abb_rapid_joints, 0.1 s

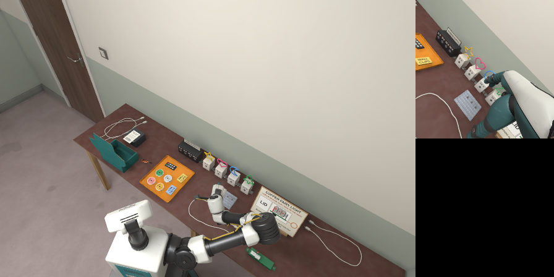R joints -37 120 141 7 -48 117, 417 -242 288, 17 3 -98, 98 -3 17, 96, tips 15 -12 123, 24 105 124, 6 106 125, -10 40 66, -22 39 60. Torso joints 430. Base. Camera -302 -286 1617, 65 10 -76, 20 -98 4
MoveAbsJ [-36.5,120.0,140.7,7.3,-47.7,117.2], vmax, fine, tool0;
g_MoveTo 96.0;
Set_thumb [15.0,-12.3,123.0];
Set_index [23.7,105.4,124.3];
Set_middle [6.0,106.3,125.3];
Set_ring [-10.1,39.8,66.4];
Set_little [-21.5,39.1,59.9];
Set_torso [429.6];
Set_base [0.0,0.0,0.0];

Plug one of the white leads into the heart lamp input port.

MoveAbsJ [-35.6,112.3,139.9,4.7,-49.3,112.0], vmax, fine, tool0;
Set_thumb [14.9,-12.0,123.1];
Set_middle [5.4,106.3,125.3];
Set_ring [-10.4,40.2,67.2];
Set_little [-21.3,39.2,59.9];
Set_base [0.1,0.0,0.0];
